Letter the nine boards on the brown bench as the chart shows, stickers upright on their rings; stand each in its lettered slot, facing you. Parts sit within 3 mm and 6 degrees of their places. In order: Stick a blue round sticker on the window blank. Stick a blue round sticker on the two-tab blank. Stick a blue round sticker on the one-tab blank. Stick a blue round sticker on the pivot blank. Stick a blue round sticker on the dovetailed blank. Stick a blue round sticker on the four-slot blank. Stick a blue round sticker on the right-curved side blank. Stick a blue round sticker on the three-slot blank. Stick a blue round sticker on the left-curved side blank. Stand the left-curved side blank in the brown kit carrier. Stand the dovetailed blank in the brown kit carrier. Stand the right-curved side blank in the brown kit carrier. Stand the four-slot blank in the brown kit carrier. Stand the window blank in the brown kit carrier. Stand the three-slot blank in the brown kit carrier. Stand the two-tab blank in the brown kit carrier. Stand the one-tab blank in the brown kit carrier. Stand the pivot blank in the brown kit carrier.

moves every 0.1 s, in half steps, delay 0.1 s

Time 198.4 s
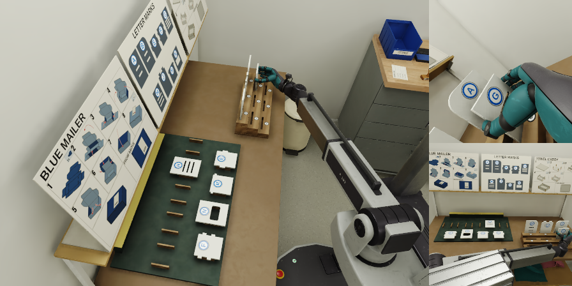C549 R561759593402507516516499599084t516500622i521600620m504599622r488599620l472595602e610753533

R504506498502500508500t500503500i500499500m500498500r500499500
R501502498t500499500i500500499m500501500r500501500
Ri500501500l500501500
Ri500501499m500501500r500501500
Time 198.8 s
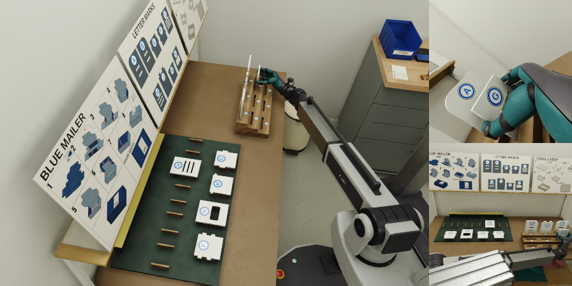C549 R562761593401501517517499599086t516499622i521600620m504599622r488599620l472595602e610758533

Rt500499500i500502499m500501500r500501500l500502499
Rt500497500i500503498m500503500r500500501l500503499
Rt500493500i500506497m500506500r500503500l500505497
Rt500493500i500505497r500503500l500505497
